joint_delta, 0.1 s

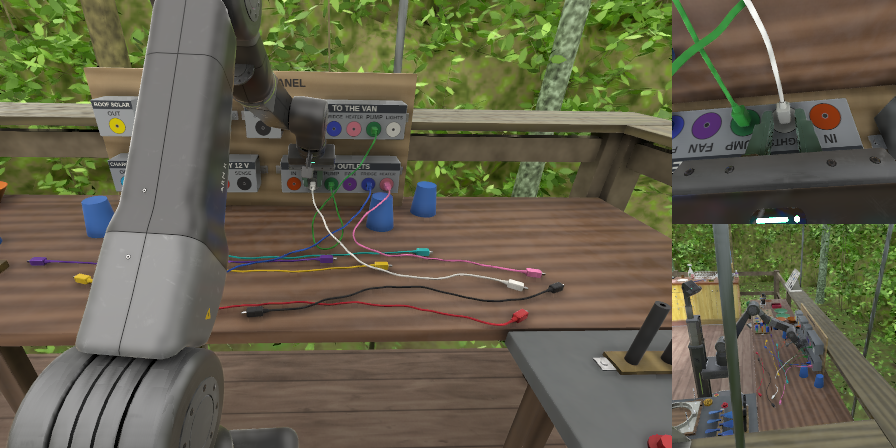R joints 9 46 66 6 35 -11, 751 -156 113, 53 -2 -84, 3 100 0, 24. Torso joints 380. Base. Camera -136 -151 443, 89 -7 -46, -7 -100 2

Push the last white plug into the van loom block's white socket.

R500466532477500540500
